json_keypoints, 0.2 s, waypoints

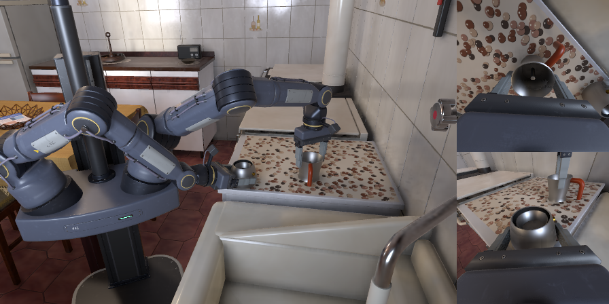R 155 449 28, -20 93 -29, 98 21 0, 89. L 212 664 63, 0 0 -100, 5 -100 0, 79. Camera 999 117 560, -85 28 -44, 33 94 -3
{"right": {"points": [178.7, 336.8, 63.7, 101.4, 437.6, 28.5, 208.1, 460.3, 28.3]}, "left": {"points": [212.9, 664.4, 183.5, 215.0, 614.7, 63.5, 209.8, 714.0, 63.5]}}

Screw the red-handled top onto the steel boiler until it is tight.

{"right": {"points": [179.0, 336.6, 63.7, 106.5, 438.5, 28.6, 203.7, 459.2, 28.5]}, "left": {"points": [212.6, 664.0, 183.5, 214.6, 619.5, 63.4, 209.8, 709.0, 63.6]}}
